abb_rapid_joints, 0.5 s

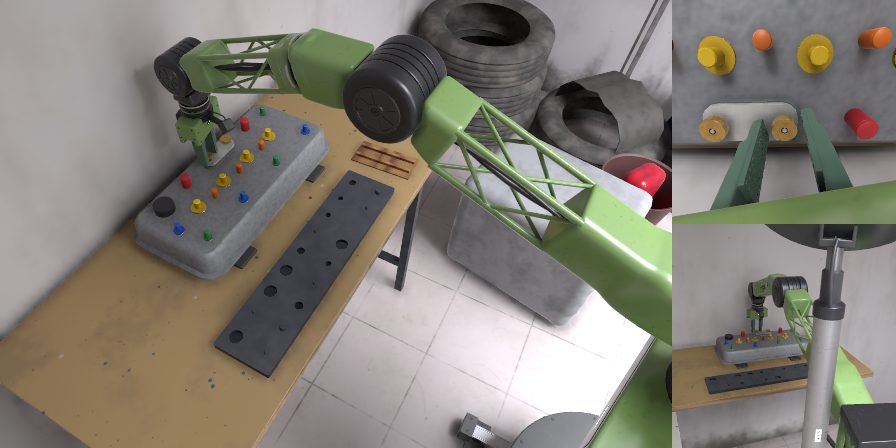R joints -13 64 46 0 70 164, 1118 244 107, -1 0 -100, -48 88 1, 35. Torso joints 623. Camera 302 666 933, 44 -46 -77, -72 -70 0
MoveAbsJ [-12.9,63.9,46.5,0.2,70.1,164.5], vmax, fine, tool0;
g_MoveTo 35.3;
Set_torso [623.5];

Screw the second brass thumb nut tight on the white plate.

MoveAbsJ [-12.9,64.0,46.2,-0.1,70.4,133.4], vmax, fine, tool0;
g_MoveTo 32.3;
